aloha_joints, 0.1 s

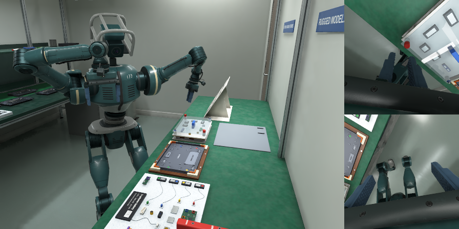R joints 130 37 -100 103 -56 97 -115, 392 -141 344, 0 0 -100, 0 -100 0, 110. L joints -52 146 -99 120 54 68 -68, -1 520 170, -6 -23 -97, 98 -22 -1, 26. Torso joints 367. Base. Camera 1392 -338 616, -84 44 -32, 46 89 0
[-0.908, 2.550, -1.735, 2.088, 0.934, 1.188, -1.182, 0.23, 2.264, 0.653, -1.750, 1.798, -0.985, 1.695, -2.010, 1.00, 0.367, 0.000, 0.000, 0.000]

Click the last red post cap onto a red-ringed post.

[-0.956, 2.551, -1.805, 2.053, 0.959, 1.286, -1.216, 0.54, 2.265, 0.653, -1.749, 1.796, -0.983, 1.697, -2.011, 1.00, 0.366, 0.000, 0.000, 0.000]
